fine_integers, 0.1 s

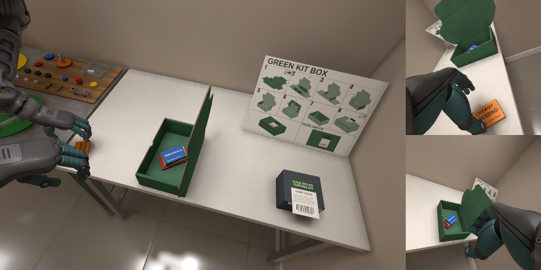R 434 -209 1088, 11 13 -99, 62 76 17, 30, tips 15 24 125, 21 69 125, 4 70 125, -12 70 121. L 224 -31 883, 1 1 -100, -91 -42 -1, 72, tips 15 -3 124, 21 -90 125, 4 -90 126, -13 -91 121. Base. Camera 706 -321 1455, -9 60 -79, 97 24 7
43353,-20857,108781,10305,28917,2434,2971,1474,2440,12468,2089,6870,12510,421,6951,12508,-1215,6951,12137,22353,-3114,88310,-26379,16876,-65,7185,1504,-337,12441,2126,-9023,12544,366,-9019,12568,-1277,-9105,12129,0,0,0

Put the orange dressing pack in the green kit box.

43347,-20878,108788,10307,28915,2435,2914,1490,2440,12473,2092,6898,12591,423,6946,12511,-1213,6968,12142,22403,-3136,88148,-26349,16961,-38,7168,1509,-334,12441,2121,-8977,12540,369,-9036,12569,-1274,-9123,12129,4,-1,0
